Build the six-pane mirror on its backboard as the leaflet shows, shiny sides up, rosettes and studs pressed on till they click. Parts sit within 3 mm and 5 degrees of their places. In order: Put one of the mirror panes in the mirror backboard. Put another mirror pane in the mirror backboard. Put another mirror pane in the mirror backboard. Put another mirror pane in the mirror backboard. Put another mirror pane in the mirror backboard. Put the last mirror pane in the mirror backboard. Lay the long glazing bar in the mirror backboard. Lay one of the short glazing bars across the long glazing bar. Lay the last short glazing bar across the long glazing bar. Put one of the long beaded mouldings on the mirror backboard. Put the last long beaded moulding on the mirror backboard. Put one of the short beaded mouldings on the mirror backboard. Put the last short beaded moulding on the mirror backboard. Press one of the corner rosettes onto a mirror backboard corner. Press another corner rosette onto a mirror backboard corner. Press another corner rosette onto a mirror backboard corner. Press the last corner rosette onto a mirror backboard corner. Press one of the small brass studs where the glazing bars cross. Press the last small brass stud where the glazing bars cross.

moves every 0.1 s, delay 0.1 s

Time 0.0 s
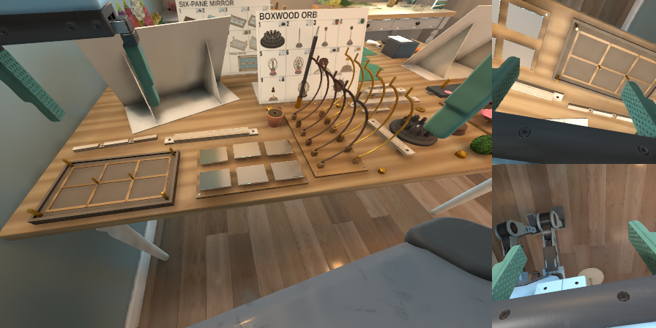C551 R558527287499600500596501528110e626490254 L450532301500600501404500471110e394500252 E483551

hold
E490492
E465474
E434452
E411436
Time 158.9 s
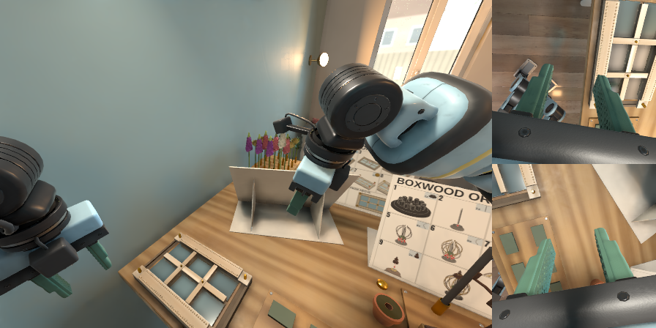C526 R524556321488594530553480582044e601533298 L428576294499599513565491575044e369540242 E486526

hold
hold
hold
B497498500
B493495500
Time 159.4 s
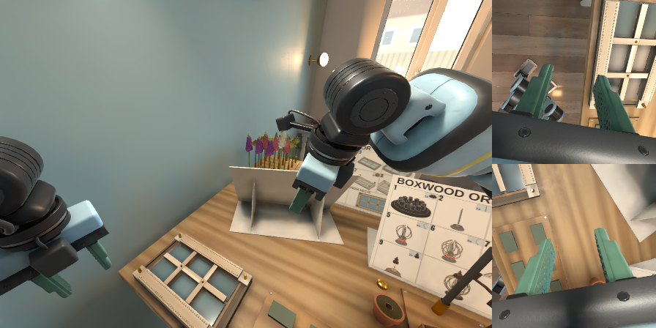C526 R524555320488595530553480582044e602532297 L429576294499599513565491575044e370540241 E486526

B488491500
B483488500
B479484500
B474481500
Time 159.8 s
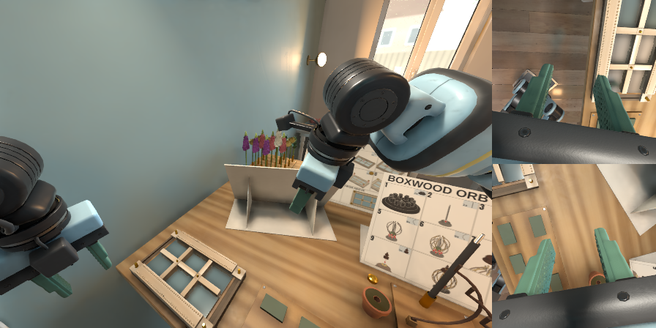C526 R524555320488595530553480582044e601532298 L429576294499599513565491575044e369540242 E486526

B470478499
B467475499
B463472500
B460470500
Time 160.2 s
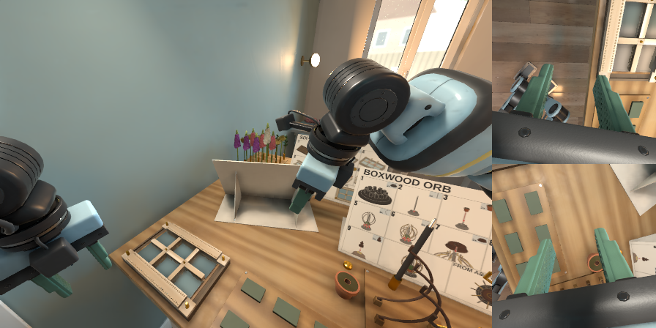C526 R524555320488595530553480582044e600532299 L429576294499599513565491575044e368540243 E486526

B457468499
B454466499
B453465500
B451464500
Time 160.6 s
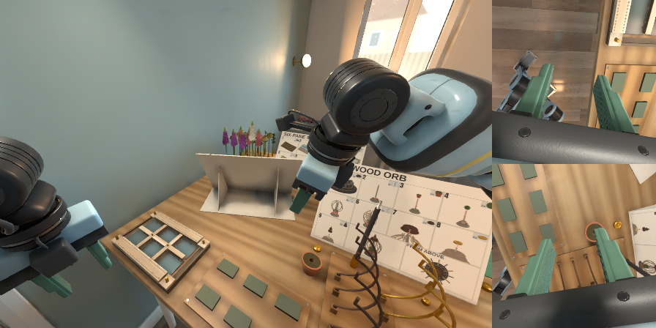C526 R524555320488595530553480582044e599532300 L428576294499599513565491575044e367540244 E486526

B450463499
B450462499
B449462499
B449462500
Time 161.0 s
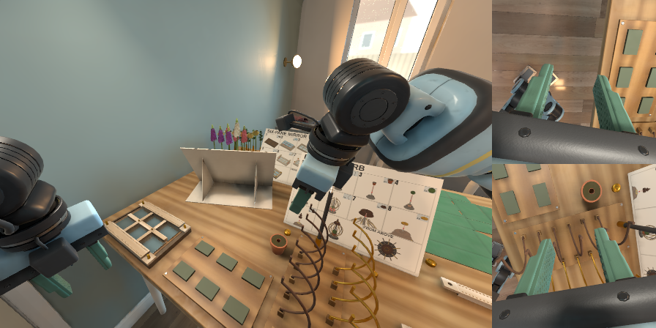C526 R524555320488595530553480582044e602532298 L428576294499599513565491575044e369540242 E486526

B450463500
B452464499
B452465499
B454466500
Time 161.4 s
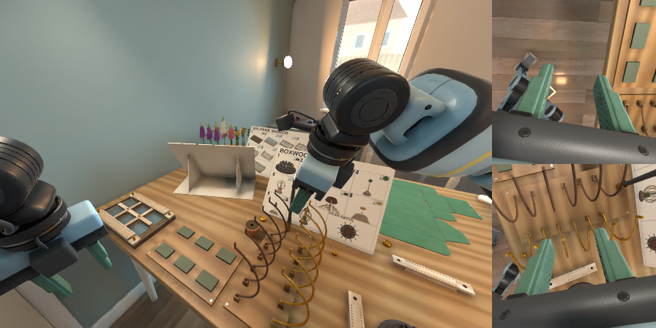C526 R524555320488595530553480582044e599533300 L428576294499599513565491575044e367540244 E486526

B457468500
B460470499
B464473499
B467475500
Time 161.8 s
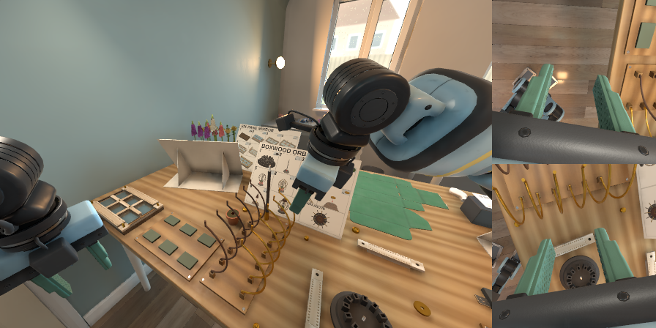C526 R524555320488595530553480582044e600533299 L428576294499599513565491575044e367540243 E486526

B471478500
B475482500
B480485500
B484488500
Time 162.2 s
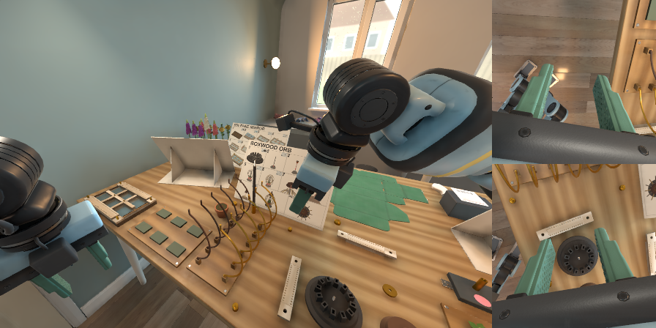C526 R524555320488595530553480582044e600533299 L428576294499599513565491575044e368540243 E486526

B489492500
B494495500
hold
hold
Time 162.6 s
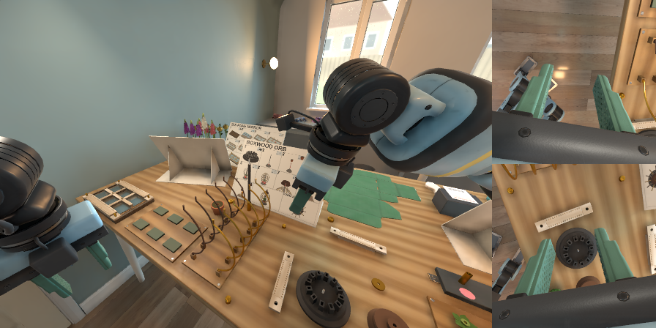C526 R524555320488595530553480582044e602533298 L428576294499599513565491575044e369540242 E486526

hold
hold
hold
hold
